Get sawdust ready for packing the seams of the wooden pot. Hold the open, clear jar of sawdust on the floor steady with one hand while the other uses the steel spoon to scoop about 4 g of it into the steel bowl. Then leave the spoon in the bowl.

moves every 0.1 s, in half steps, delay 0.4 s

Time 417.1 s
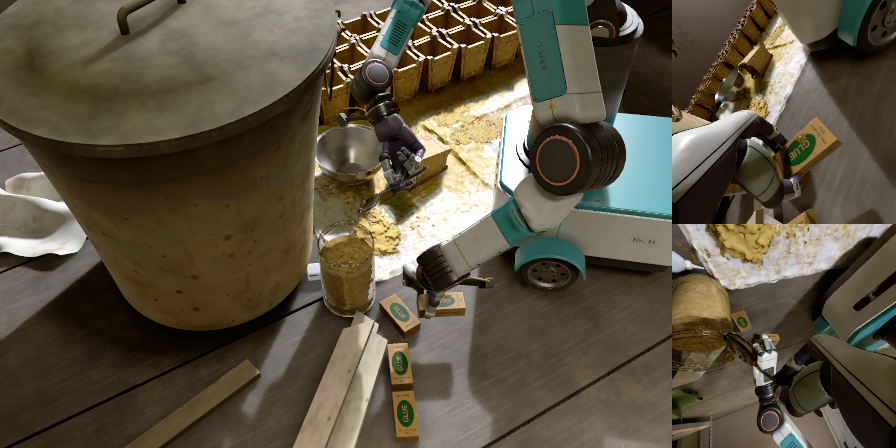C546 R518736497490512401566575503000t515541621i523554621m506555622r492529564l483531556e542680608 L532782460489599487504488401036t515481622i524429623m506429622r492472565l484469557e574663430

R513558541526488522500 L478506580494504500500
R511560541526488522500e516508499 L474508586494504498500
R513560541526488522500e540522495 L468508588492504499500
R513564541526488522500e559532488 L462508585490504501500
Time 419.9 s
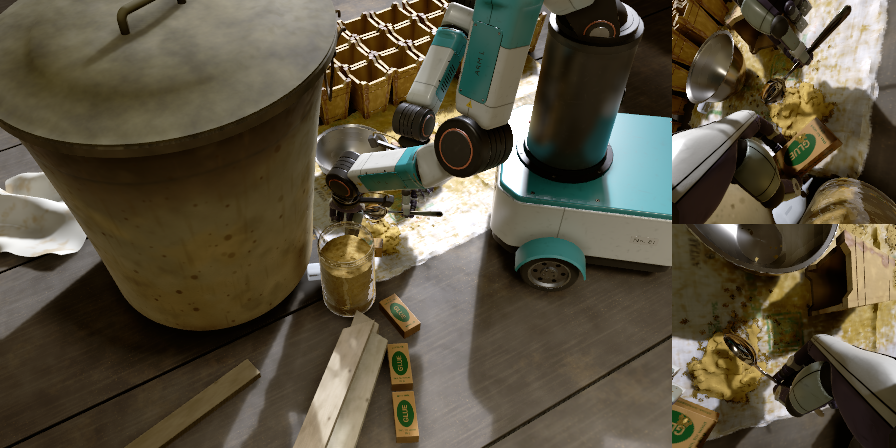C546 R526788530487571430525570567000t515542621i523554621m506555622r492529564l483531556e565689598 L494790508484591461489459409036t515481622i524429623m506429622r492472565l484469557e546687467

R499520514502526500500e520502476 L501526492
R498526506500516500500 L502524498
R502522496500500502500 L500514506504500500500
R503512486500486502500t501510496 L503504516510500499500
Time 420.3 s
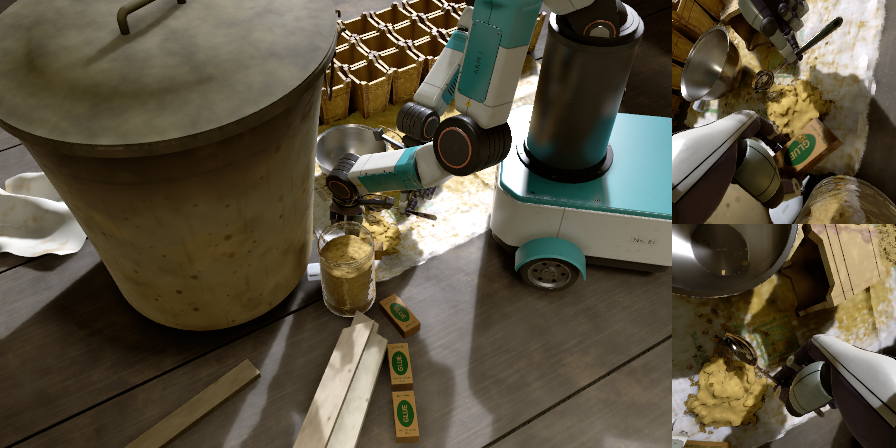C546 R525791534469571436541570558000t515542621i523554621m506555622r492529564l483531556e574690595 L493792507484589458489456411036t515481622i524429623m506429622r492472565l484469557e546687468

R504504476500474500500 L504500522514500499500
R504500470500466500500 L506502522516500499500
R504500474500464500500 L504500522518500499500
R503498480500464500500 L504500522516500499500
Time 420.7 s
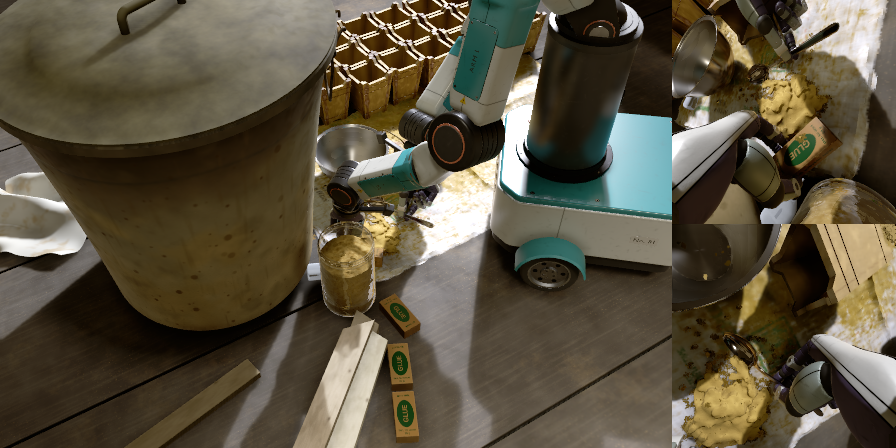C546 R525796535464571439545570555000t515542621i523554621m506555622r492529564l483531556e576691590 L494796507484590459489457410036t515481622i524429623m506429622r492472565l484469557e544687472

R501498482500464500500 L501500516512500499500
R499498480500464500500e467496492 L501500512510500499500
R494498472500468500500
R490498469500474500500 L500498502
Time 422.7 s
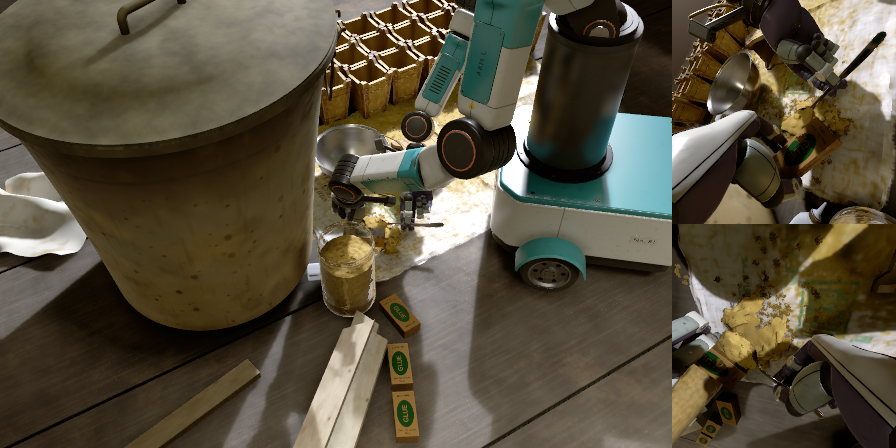C546 R526788521490519402501598519000t515541621i523554621m506555622r492529564l483531556e569690596 L495787515485596475489474404036t515481622i524429623m506429622r492472565l484469557e547686466

hold
R498500500
hold
hold
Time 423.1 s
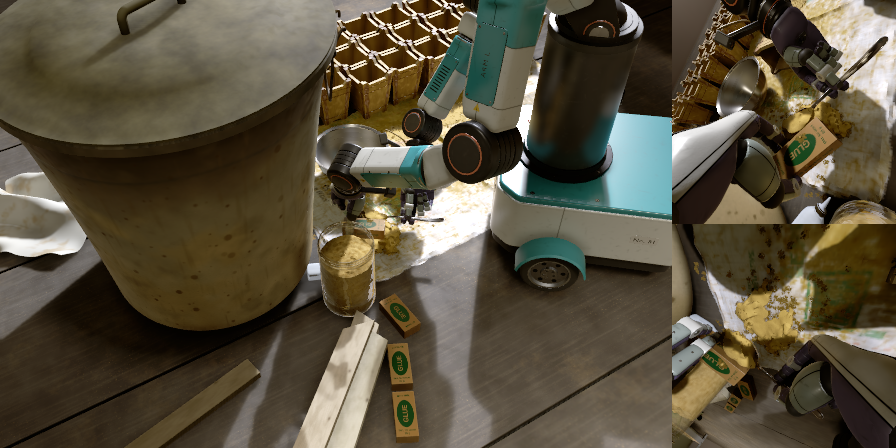C546 R526784520488501401496600502000t515541621i523554621m506555622r492529564l483531556e573691592 L495782515485596475489474404036t515481622i524429623m506429622r492472565l484469557e549685462

hold
hold
hold
hold
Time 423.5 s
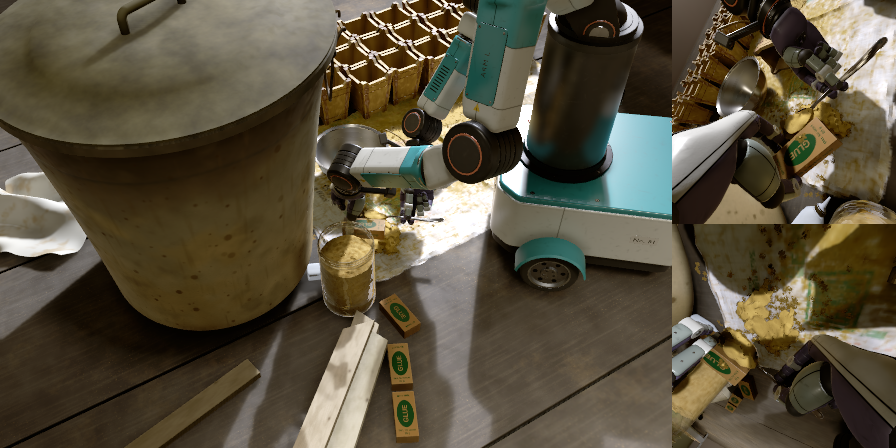C546 R526784520488501401496600502000t515541621i523554621m506555622r492529564l483531556e573691592 L495782515485596475489474404036t515481622i524429623m506429622r492472565l484469557e549685462

L500498500
hold
R500500500 L500498500
hold
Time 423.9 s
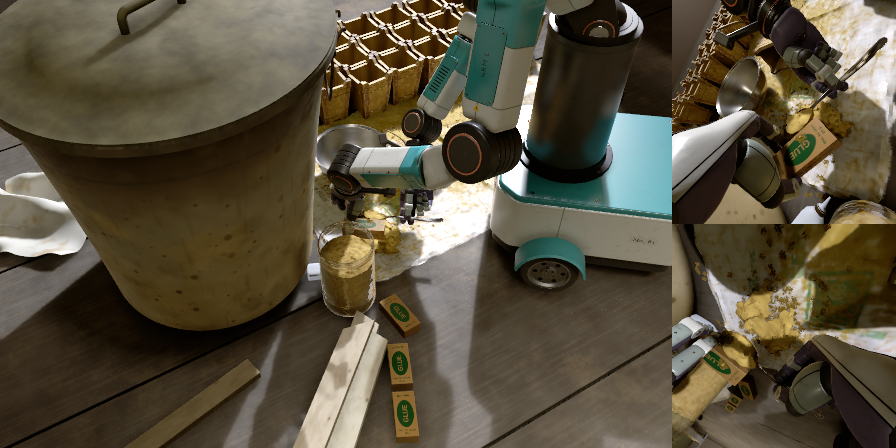C546 R526784521488501401496600502000t515541621i523554621m506555622r492529564l483531556e573691592 L495782515485596476489474404036t515481622i524429623m506429622r492472565l484469557e549685462

L498500498
R500498500
hold
L502498502
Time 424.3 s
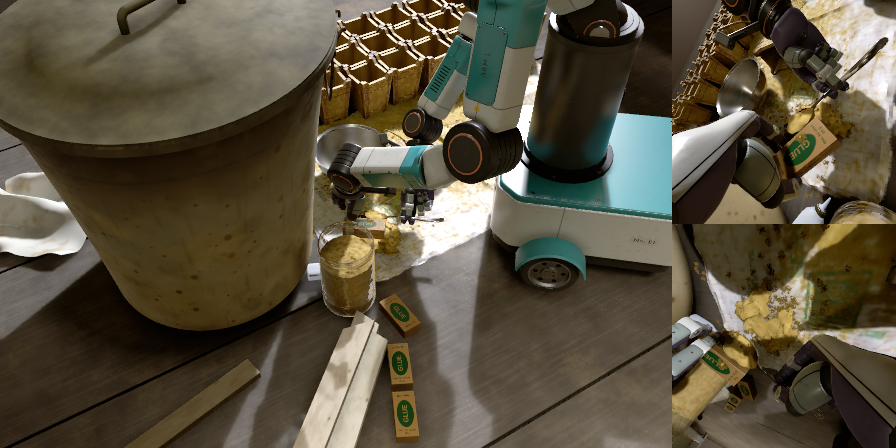C546 R526784521488501401496600502000t515541621i523554621m506555622r492529564l483531556e573691592 L495782515485596476489474404036t515481622i524429623m506429622r492472565l484469557e549685462

hold
hold
L500500500
hold
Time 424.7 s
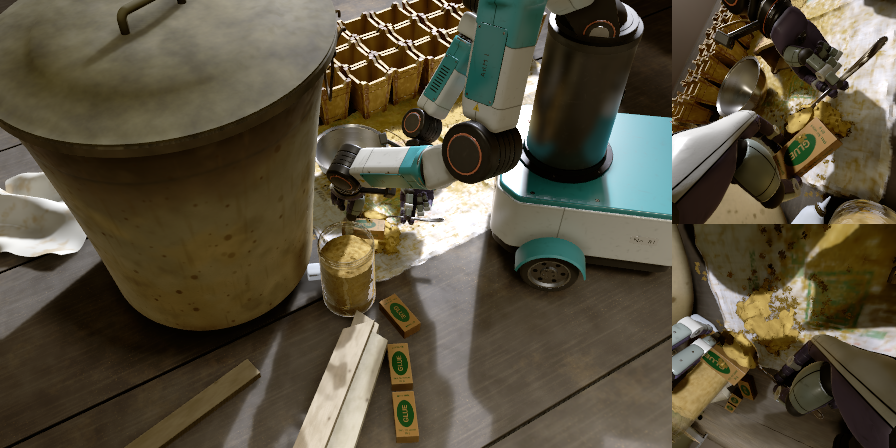C546 R526784521488501401496600502000t515541621i523554621m506555622r492529564l483531556e573691592 L495782514485596475489474404036t515481622i524429623m506429622r492472565l484469557e549685462

hold
hold
hold
R501484512502502502500 L499502490494496500500
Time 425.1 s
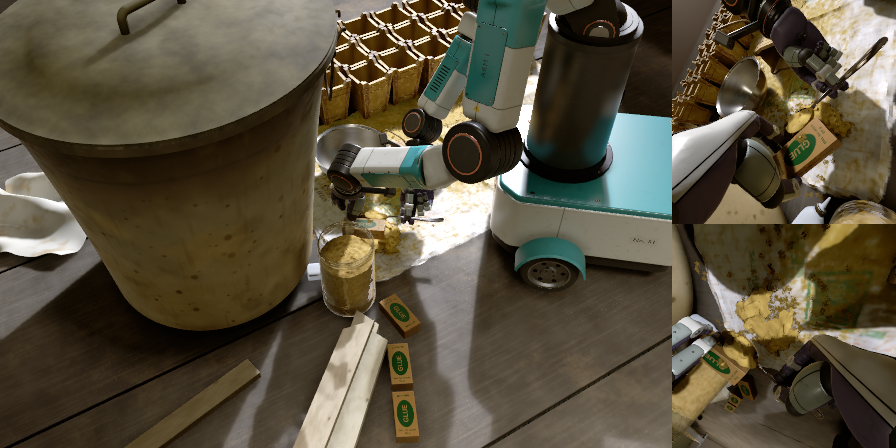C546 R526784521488501401496600502000t515541621i523554621m506555622r492529564l483531556e573691592 L495782515485596475489474404036t515481622i524429623m506429622r492472565l484469557e549685462

R502468526506506502500 L500508478488494501500
R504458532506508502500 L522510468488492501500
R506454528506510502500e526484578 L546508465494490500500
R503450516506508502500 L568506465500492500500
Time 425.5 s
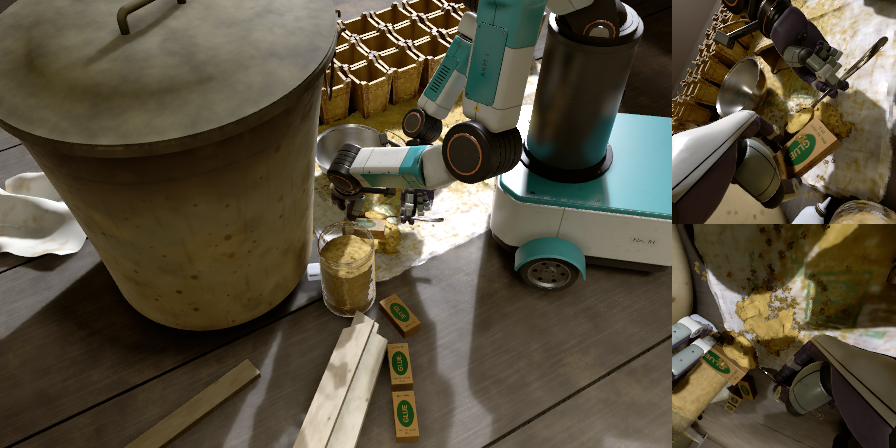C546 R526783521488502401496600502000t515541621i523554621m506555622r492529564l483531556e573691592 L495782514485596475489473404036t515481622i524429623m506429622r492472565l484469557e549685462

R500448500504508502500 L580504466506494500500
R497454480 L583502462510496499500e565478453
R493460464 L579498452510496501500e559470450
R493466456498502500500 L566498437510496501500e540462441
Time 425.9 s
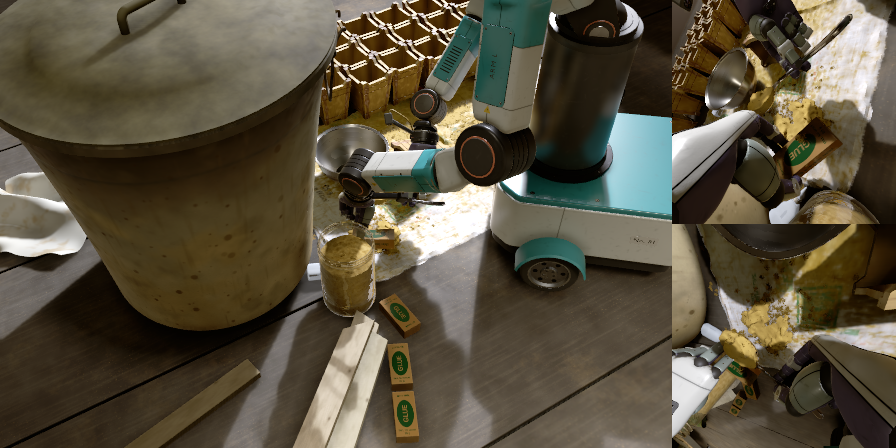C546 R527775527481507402495600508000t515541621i523554621m506555622r492529564l483531556e580689608 L501784507487594468495467406036t515481622i524429623m506429622r492472565l484469557e554685460

R493470454 L551496424510496499500e519456436
R493474454 L538494415510496499500
R493472452498500500500 L528492412510496499500
R493472454 L524494410510496499500
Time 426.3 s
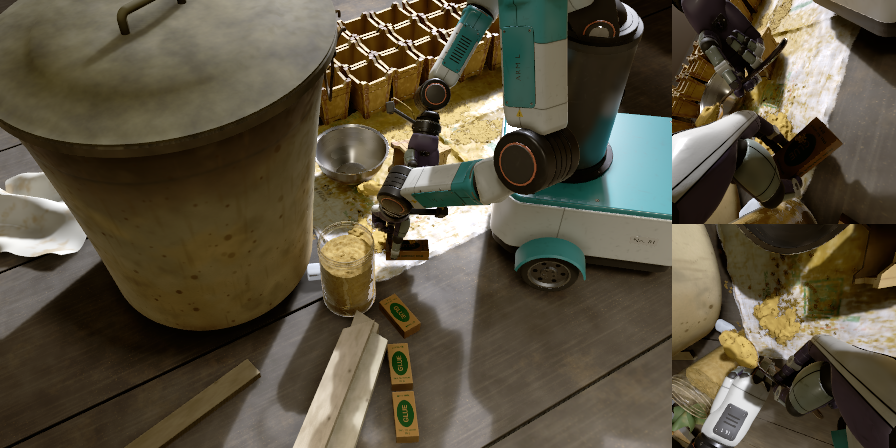C546 R526765522479508403495599509000t515541621i523554621m506555622r492529564l483531556e581687615 L519784498488596474499474404036t515481622i524429623m506429622r492472565l484469557e567680450

R491470455500500498500e502506470 L522494410508498501500e493458454
R492470450500500496500 L520494418508498501500e510470473
R492472448498500496500 L515494433508496499500
R490472445497500490500 L511496451506498500500
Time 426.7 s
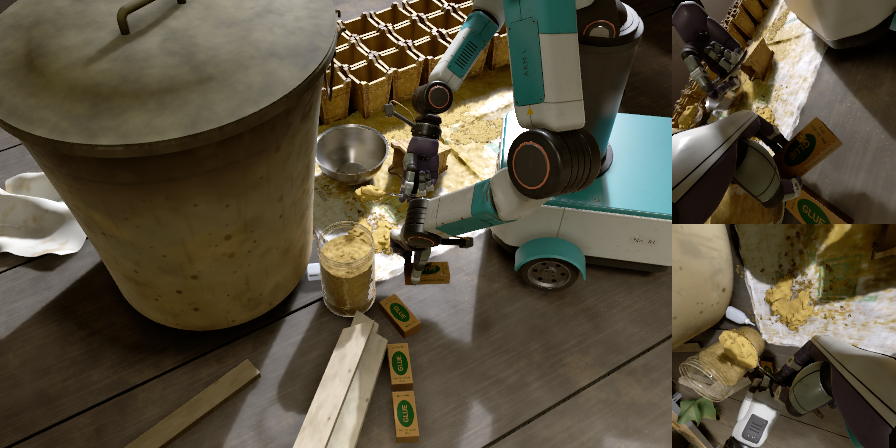C546 R524759512478507403495600508000t515541621i523554621m506555622r492529564l483531556e584688608 L527783479489598481501481402036t515481622i524429623m506429622r492472565l484469557e568669435

R486472443499500484500 L506496472
R484472437498500478500 L503498488
R483474433496500474500
R483474431496498470500e454502445 L500500500
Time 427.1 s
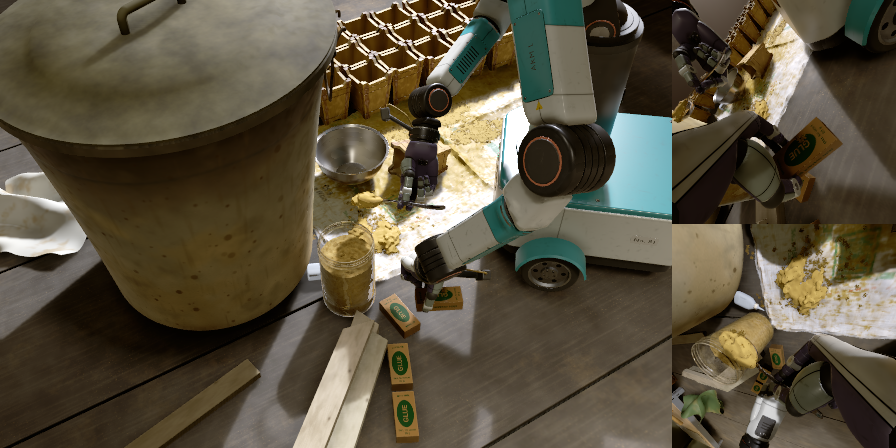C546 R522753501478507403498600507000t515541621i523554621m506555622r492529564l483531556e584690600 L531782463489598486504487401036t515481622i524429623m506429622r492472565l484469557e570662428

R483476433496498466500e446498448
R482478445491502465500e441494464
R483484465490504467500e439492486
R483492487488506467500e442492506
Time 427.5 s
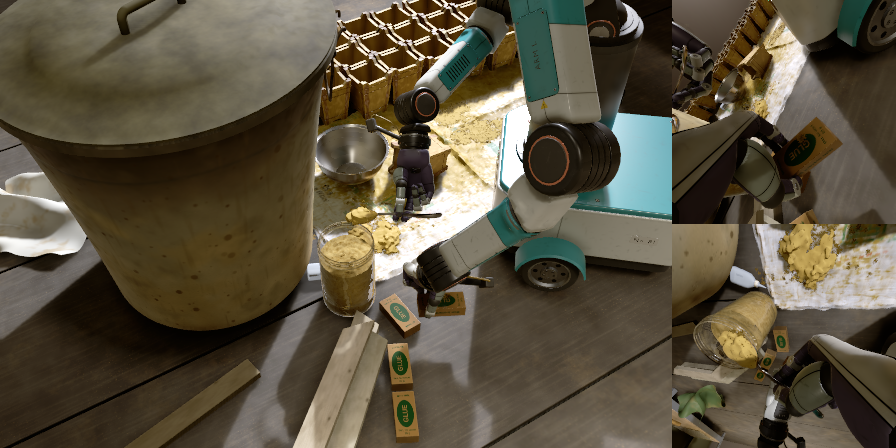C546 R519747487480508402516599505000t515541621i523554621m506555622r492529564l483531556e580691588 L532782460489599487504487401036t515481622i524429623m506429622r492472565l484469557e571661428

R484494499486510467500e453492511
R482496505486510467500e465494509
R484496505486510469500e468494506
R482494503486510469500e466492506
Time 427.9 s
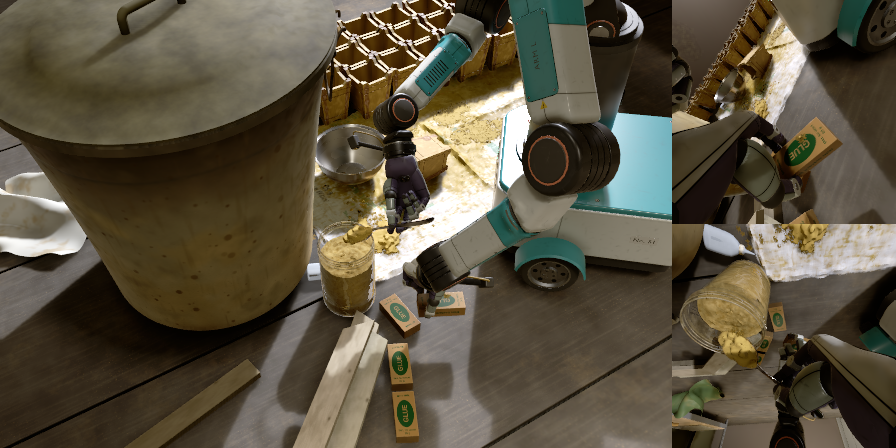C546 R515743476480507402541591498000t515541621i523554621m506555622r492529564l483531556e567690581 L532782460489598487504487401036t515481622i524429623m506429622r492472565l484469557e571661428

R484494503486510469500e466490504
R484496503484510467500e468492502
R484494503484510467500e472492498
R484494503486510469500e474492496
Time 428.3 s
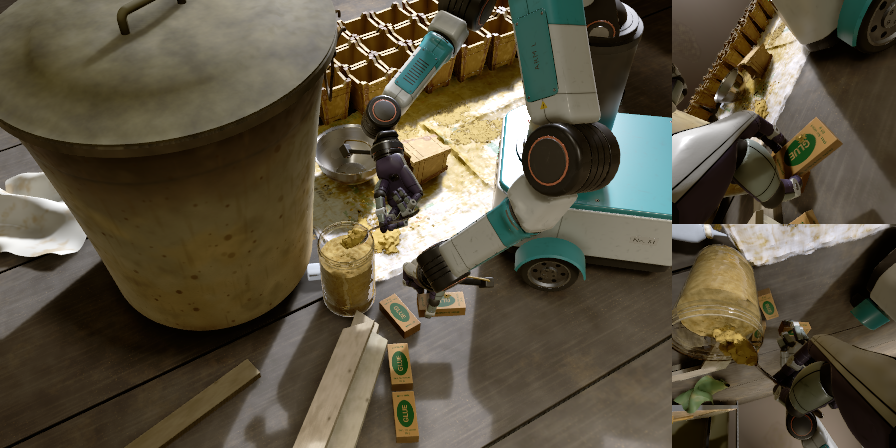C546 R511742477473502404562577484000t515541621i523554621m506555622r492529564l483531556e559688583 L532782460489599487504487401036t515481622i524429623m506429622r492472565l484469557e571661428

R484494503486510469500e475490494
R482494503486510467500e483494487
R482494503486510469500
R484494501486510471500
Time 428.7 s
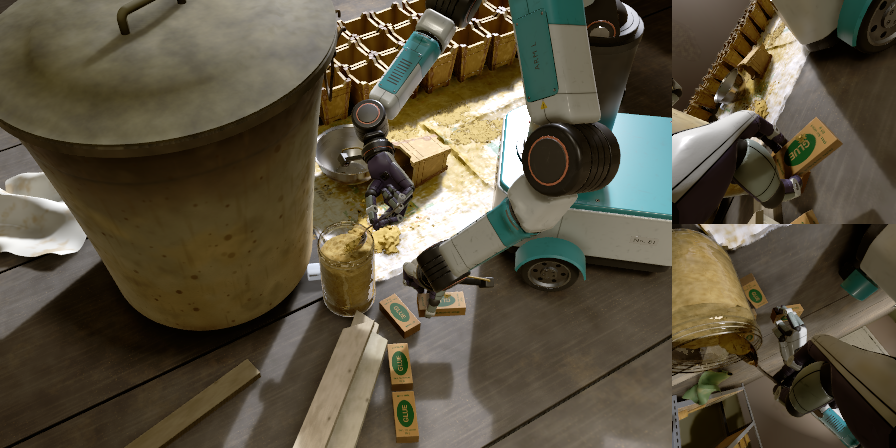C546 R507741478465499406577557471000t515541621i523554621m506555622r492529564l483531556e552686583 L532782460489598487504487401036t515481622i524429623m506429622r492472565l484469557e571661428

R488494501488508473500
R490496503491506481500
R494498502493504488500
hold
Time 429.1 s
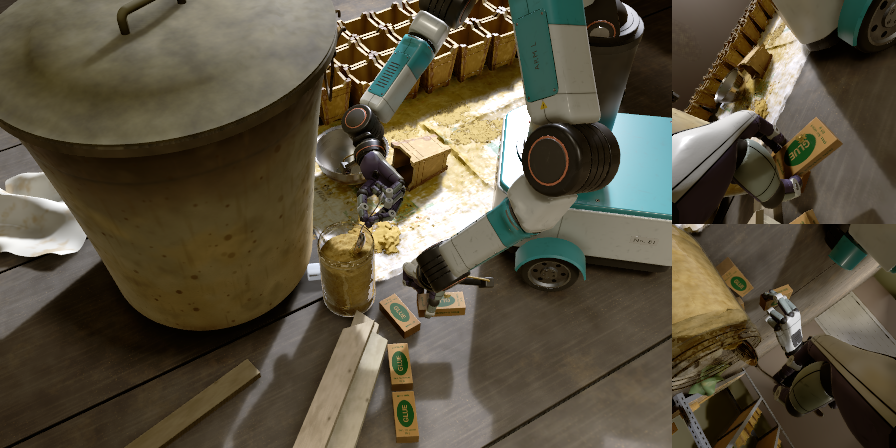C546 R503740479458498409585534460000t515541621i523554621m506555622r492529564l483531556e548685580 L532782460489599487504487401036t515481622i524429623m506429622r492472565l484469557e571661428

R500498500t502510496
R504492500502496506500
R510486501505492514500
R514480505508488522500
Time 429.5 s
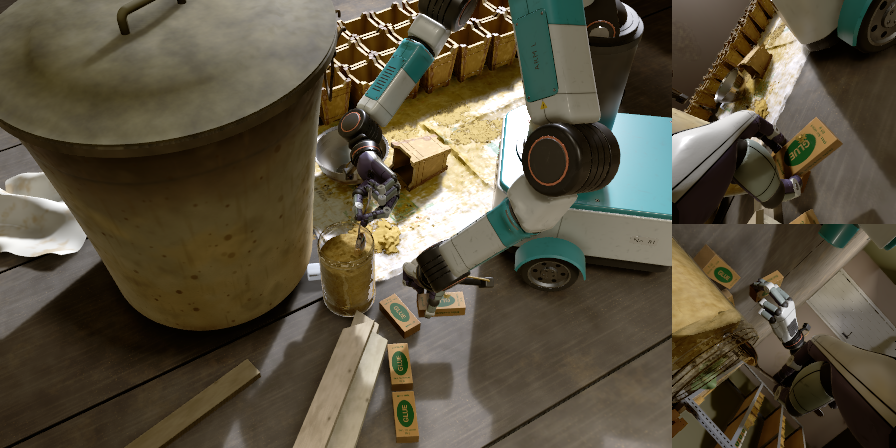C546 R501740479454498411587519455000t515541621i523554621m506555622r492529564l483531556e548684577 L532782460489598487504487401036t515481622i524429623m506429622r492472565l484469557e571661428

R518476505508484528500
R518472505508482529500
R521472507508482529500
R523480516512482529500
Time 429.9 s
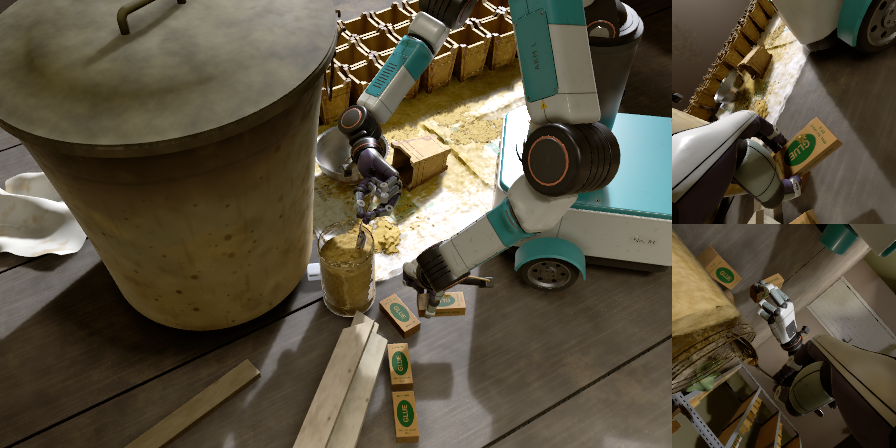C546 R503738479458497409587526459000t515541621i523554621m506555622r492529564l483531556e548685579 L532782460489598487504487401036t515481622i524429623m506429622r492472565l484469557e571661428

R524490530514482527500
R527502542516482527500
R530508550520482527500e482484563
R530512554520484525500e482480563
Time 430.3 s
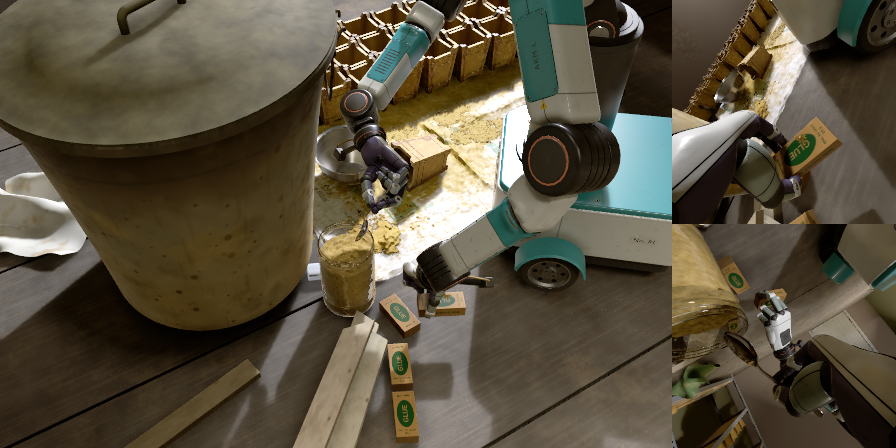C546 R507733480469496405584545471000t515541621i523554621m506555622r492529564l483531556e547685588 L532782460489599487504487401036t515481622i524429623m506429622r492472565l484469557e571661428

R528514556520484525500e488480557 L500500502
R530520554522484525500 L495502518
R532526554524484524500 L489502539498502500500
R534536552526488522500 L482504563494502500500
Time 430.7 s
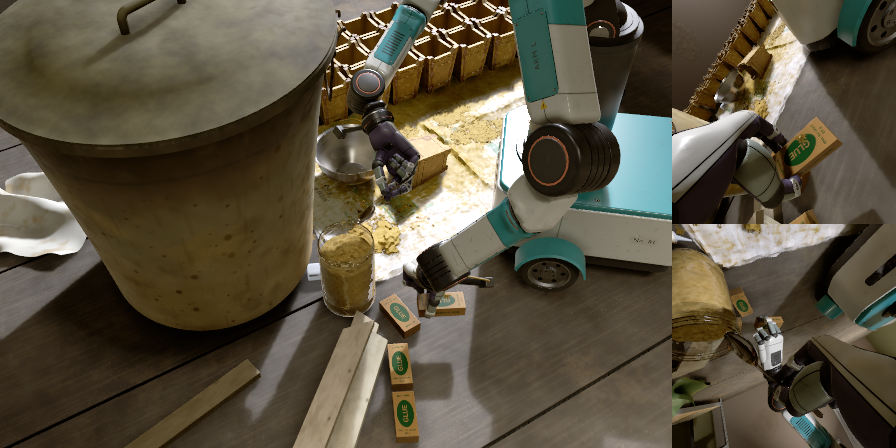C546 R514733490484505401574567491000t515541621i523554621m506555622r492529564l483531556e544683601 L532782460489598487504487401036t515481622i524429623m506429622r492472565l484469557e571661428

R534544550528492520500 L478506578494502498500
R537552547530492520500e519504519 L476508588494504498500
R537556547531492520500e547518509 L475508592492504501500
R537556547531494520500e572530501 L469508592492504501500
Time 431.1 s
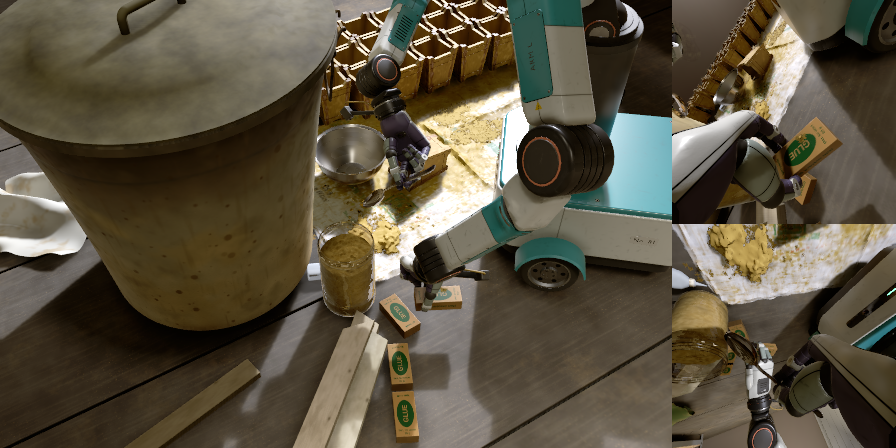C546 R521739502493520402560579512000t515541621i523554621m506555622r492529564l483531556e542679612 L530783466489598486503486401036t515481622i524429623m506429622r492472565l484469557e570662429

R533556548531494520500e582532494 L460510589490504501500
R531564546531494518500e583530482 L450514580484508501500
R529572544531496518500e582526470 L439516569480510501500
R523582536533496516500e575526455 L432516553480510501500
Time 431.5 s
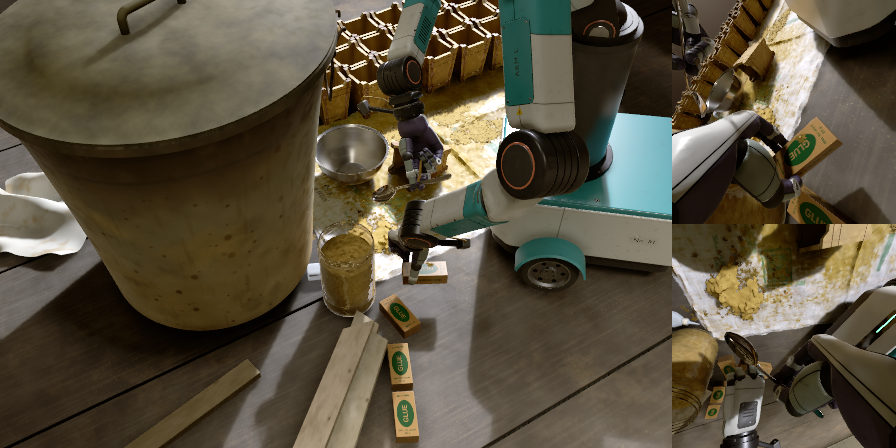C546 R529752513494540409546582533000t515541621i523554621m506555622r492529564l483531556e548680617 L525785486488597481500481402036t515481622i524429623m506429622r492472565l484469557e564669435

R516588531533496512500e564526437 L435516539480510501500
R510584523529498510500e549520430 L450512524484508501500
R505576518525500506500e526512436 L467508514490506501500
R503558512518500505500 L484504507
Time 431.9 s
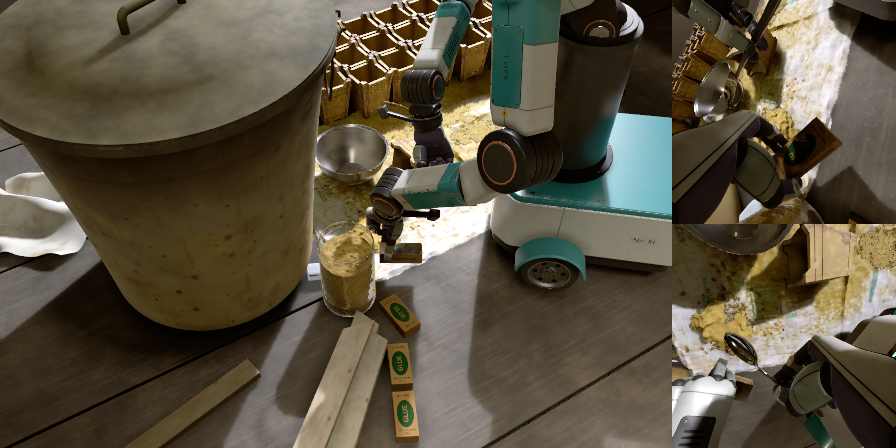C546 R535765522491557418535578551000t515541621i523554621m506555622r492529564l483531556e565686614 L514787500487595472495471405036t515481622i524429623m506429622r492472565l484469557e561680451

R503536508512500503500 L496500502
R502516504 L500498502
R500504502502500500500 L500500500500500500500
R500500500502500500500
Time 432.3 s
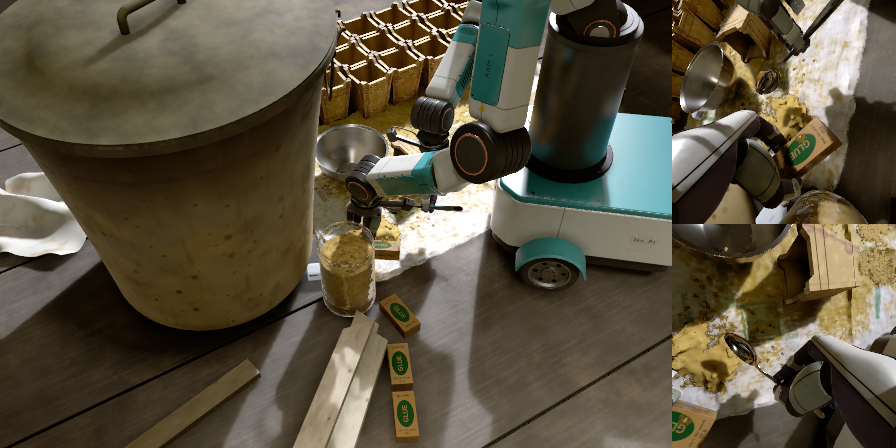C546 R537785529488574433528567569000t515541621i523554621m506555622r492529564l483531556e575690600 L502790506484591461490459409036t515481622i524429623m506429622r492472565l484469557e552685462

L500498500
L500498500
R500498500
L504502496498494500500
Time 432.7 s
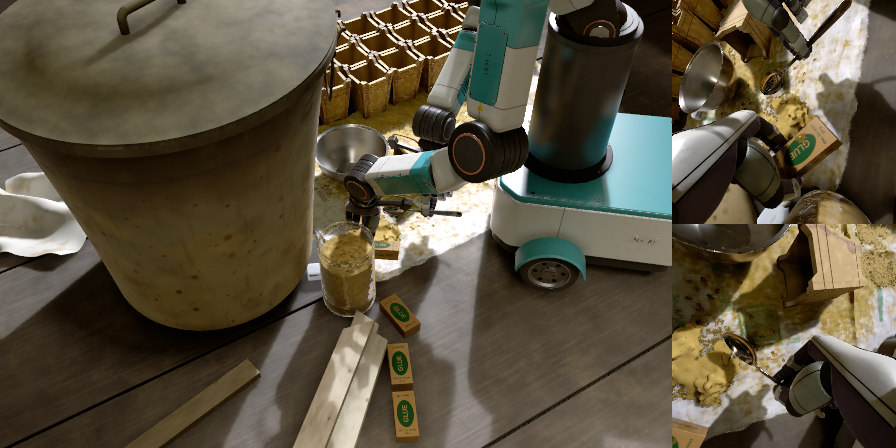C546 R537789530488576436527564572000t515541621i523554621m506555622r492529564l483531556e575690596 L502791506484591461489459409036t515481622i524429623m506429622r492472565l484469557e551686463

L508506493496488500500
L512512493496482500500
R500502500 L514516493496482500500
R502516500496506502500 L510520493496488500500
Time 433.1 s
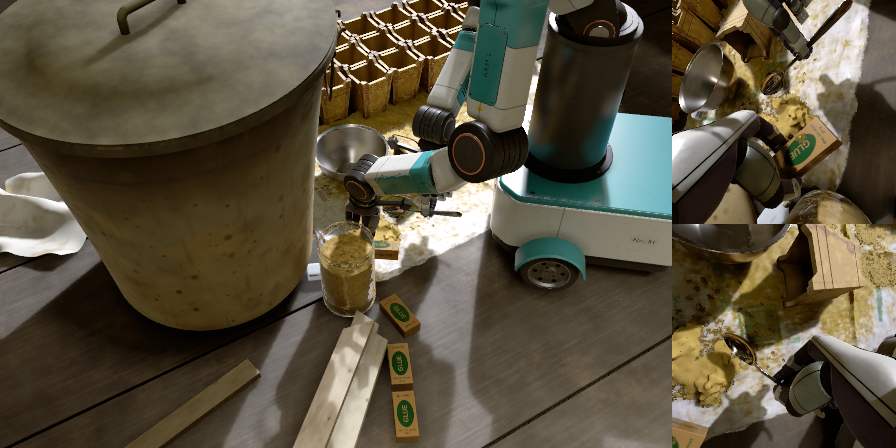C546 R537789530488576437527564572000t515541621i523554621m506555622r492529564l483531556e575690596 L502790506484591461490459409036t515481622i524429623m506429622r492472565l484469557e551685462

R504528496490510505500e521502480 L502520500
R505534492490508505500e520502474 L501514510504502500500
R503530486490504505500 L501504520510504501500
R498518476494492502500 L502500522512504501500
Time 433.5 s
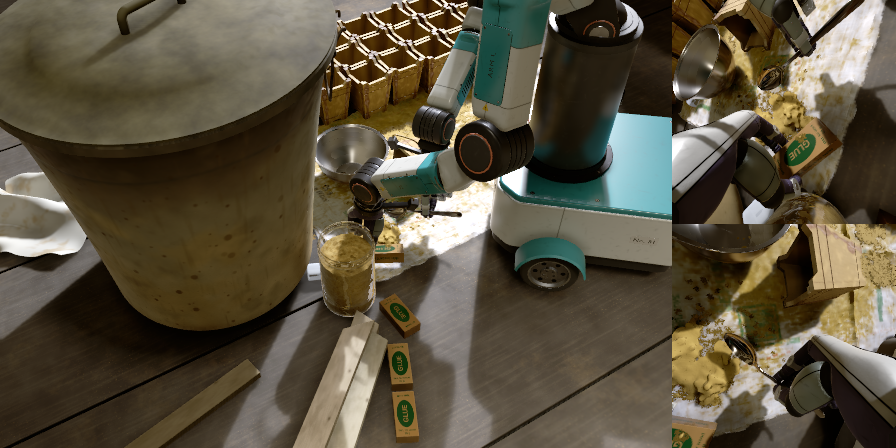C546 R537789530487576436528564571000t515541621i523554621m506555622r492529564l483531556e575690596 L505794504489589456501456410036t515481622i524429623m506429622r492472565l484469557e554686465

R496504466498478502500 L504500524512504499500
R492500472500470502500 L504500524512506499500
R491498483500466500500 L504500524510506499500
R489498491500466500500 L501500520510504501500
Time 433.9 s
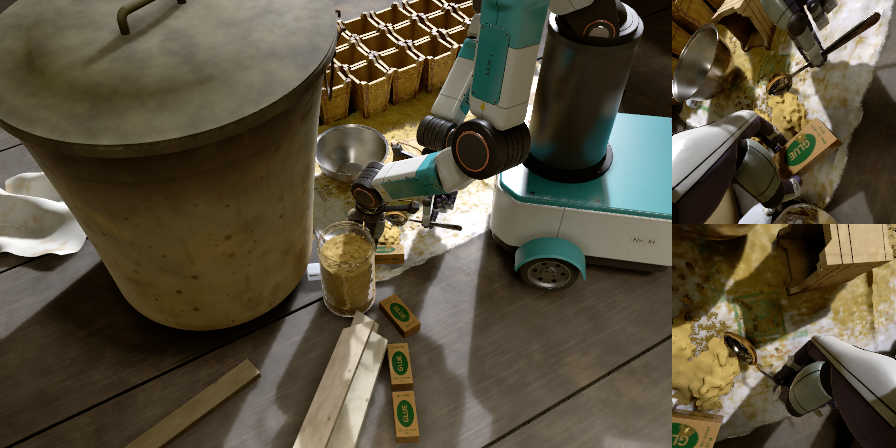C546 R538796527482571432529570565000t515541621i523554621m506555622r492529564l483531556e577691591 L505796507488591460501460408036t515481622i524429623m506429622r492472565l484469557e553687467

R491498493500470500500 L501500518508504501500
R494500496502480500500 L501498510504502500500
R496500496498486500500 L498498502
R498502500486494499500e489498517
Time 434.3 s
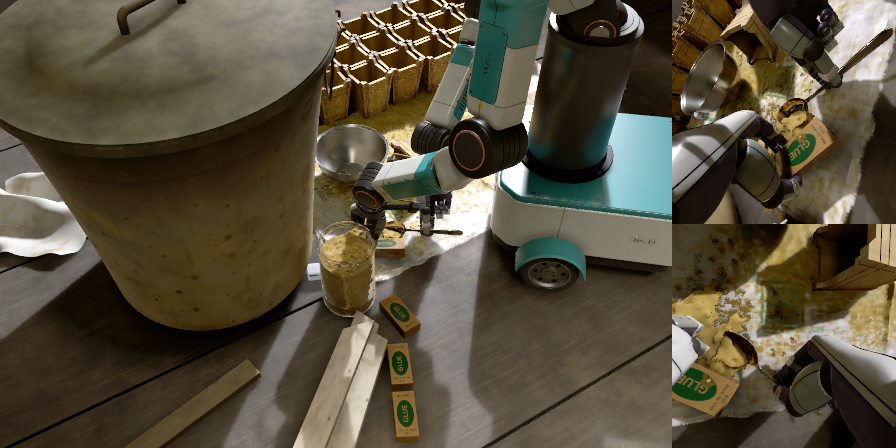C546 R537796522498570429512571570000t515541621i523554621m506555622r492529564l483531556e572691587 L506797513487594468496468405036t515481622i524429623m506429622r492472565l484469557e552687467

R500502506474502500500
R503500510468506502500e505500542 L502496500
R505496508464508505500e509498541 L502492500
R504490506464506507500e509498539 L500488500
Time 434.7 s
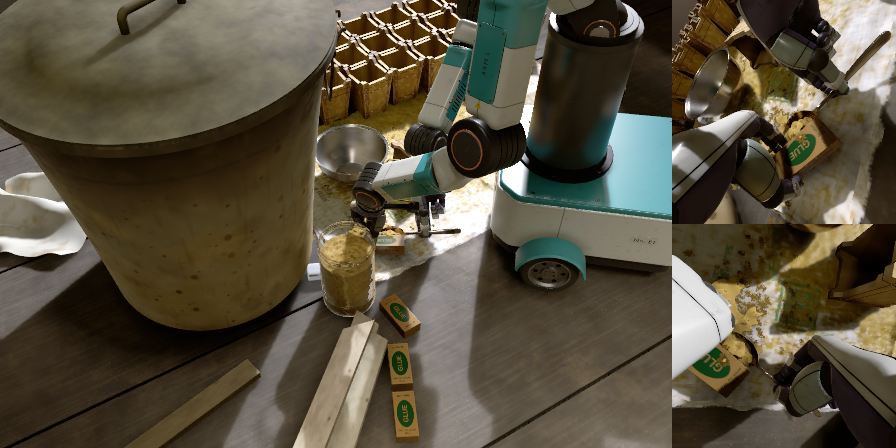C546 R536797521508569428502572569000t515541621i523554621m506555622r492529564l483531556e568690585 L506797515487595471495470405036t515481622i524429623m506429622r492472565l484469557e551687467

R504484506466506506500 L500482500
R500482506466504506500t501509496 L500476500
R502482504466504506500 L500474500
R500480504466504504500 L502472500
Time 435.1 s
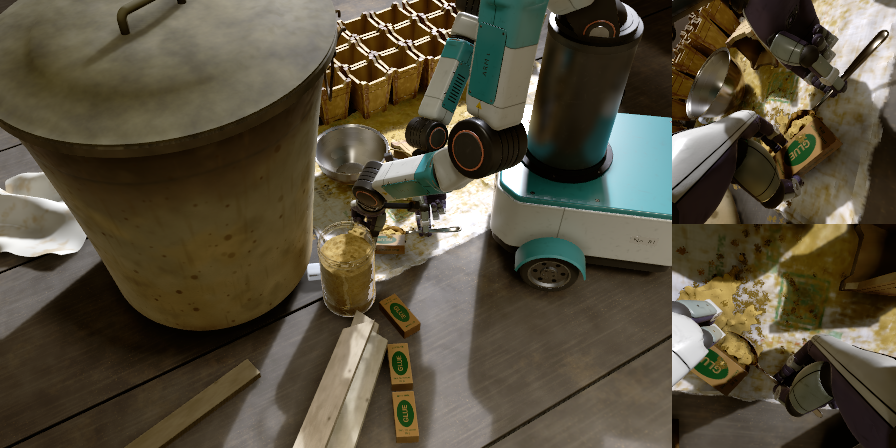C546 R537796522504550413503587550000t515541621i523554621m506555622r492529564l483531556e568690593 L506795515487595471495470405036t515481622i524429623m506429622r492472565l484469557e552687467

R502476502466504504500 L500468500
R500476500466504506500 L498466500
R502480498469504508500 L500470500
R500486498478502506500 L502480500
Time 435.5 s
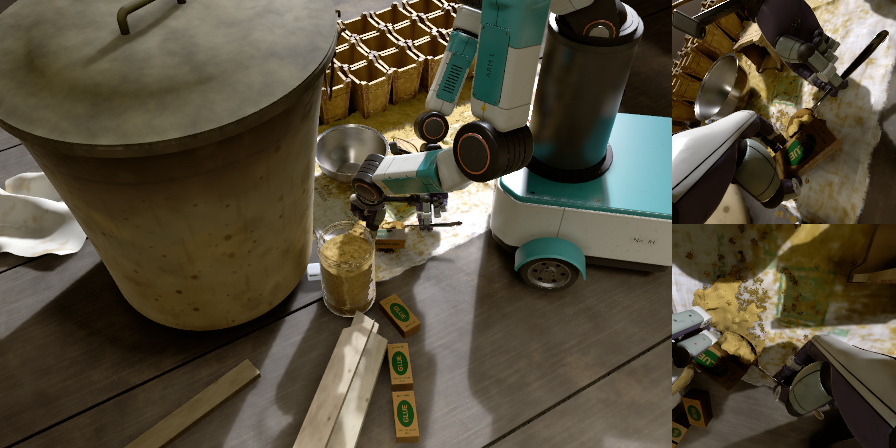C546 R537791522499527404500596527000t515541621i523554621m506555622r492529564l483531556e570690600 L506790515487595471495470405036t515481622i524429623m506429622r492472565l484469557e554686464

L500492500
R500496500498500502500
hold
hold
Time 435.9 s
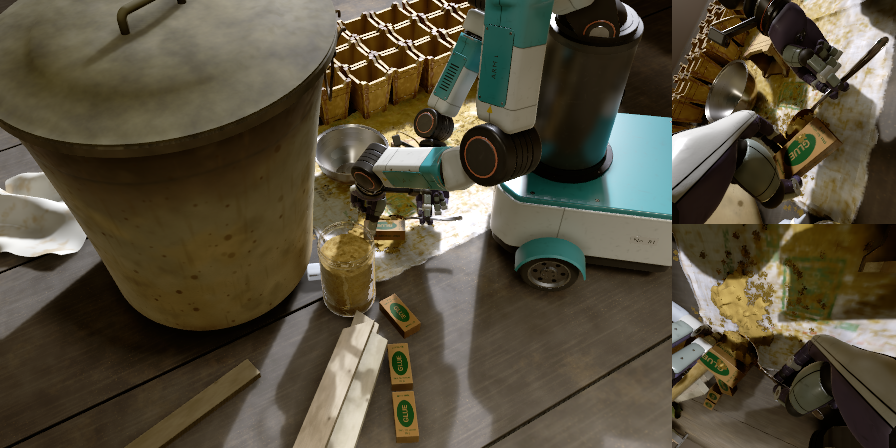C546 R537786522495503400497600503000t515541621i523554621m506555622r492529564l483531556e576690596 L506784515487595471495470405036t515481622i524429623m506429622r492472565l484469557e556685460

R500500498
hold
hold
hold
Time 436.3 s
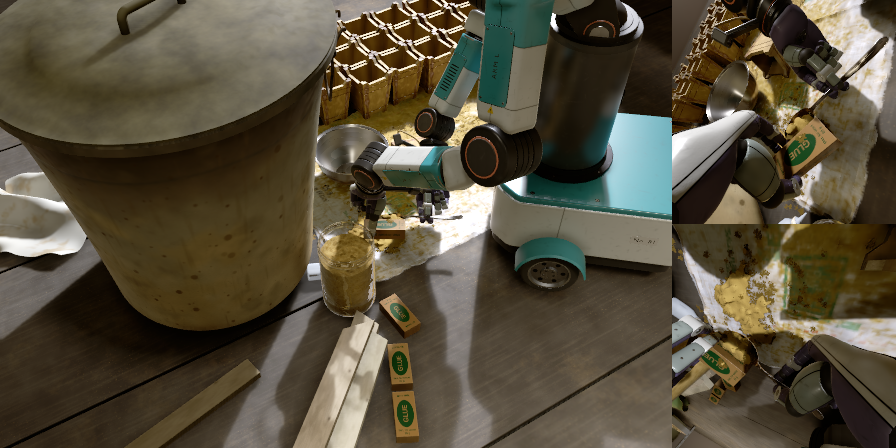C546 R537786522495501400496600501000t515541621i523554621m506555622r492529564l483531556e576691595 L506783514487595471495470405036t515481622i524429623m506429622r492472565l484469557e556685459

hold
hold
hold
hold
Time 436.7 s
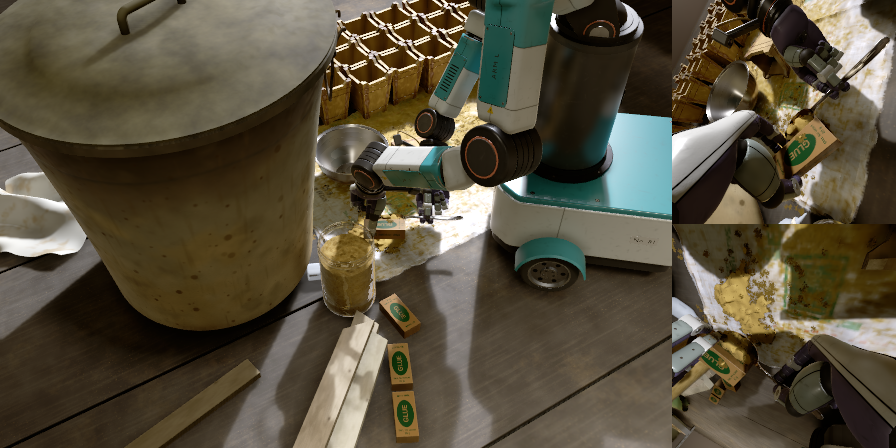C546 R537786522495501400496600501000t515541621i523554621m506555622r492529564l483531556e576691595 L506783515487595471495470405036t515481622i524429623m506429622r492472565l484469557e556685459

hold
hold
hold
hold
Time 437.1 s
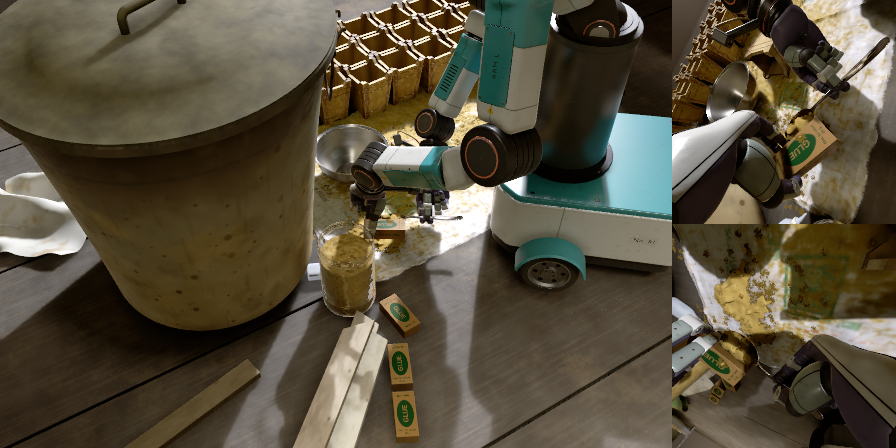C546 R537786522495501400496600502000t515541621i523554621m506555622r492529564l483531556e576691595 L506783515487595471495470405036t515481622i524429623m506429622r492472565l484469557e556685459

hold
hold
hold
hold
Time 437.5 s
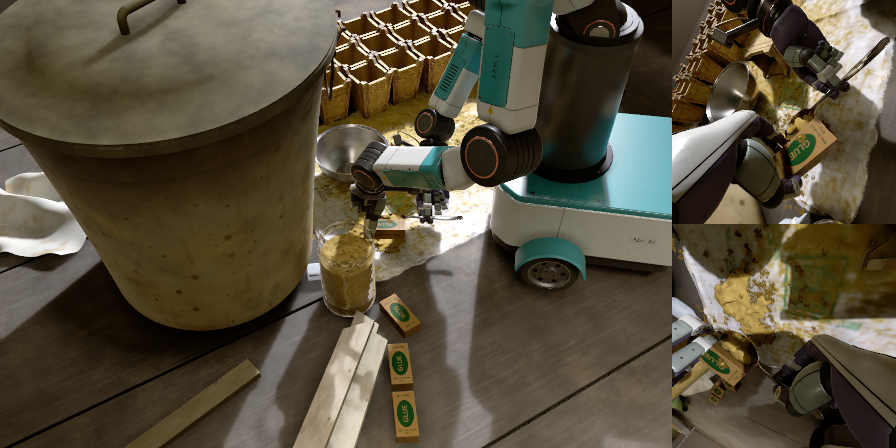C546 R537786522495501400496600502000t515541621i523554621m506555622r492529564l483531556e576691595 L506783515487595471495470405036t515481622i524429623m506429622r492472565l484469557e556685459

hold
hold
hold
hold
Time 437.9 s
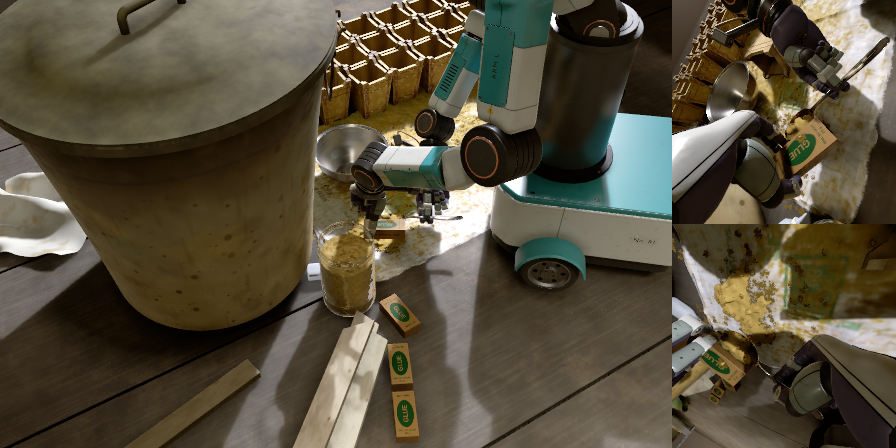C546 R537786522495501400496600502000t515541621i523554621m506555622r492529564l483531556e576691595 L506783515487595471495470405036t515481622i524429623m506429622r492472565l484469557e556685459

hold
hold
hold
hold
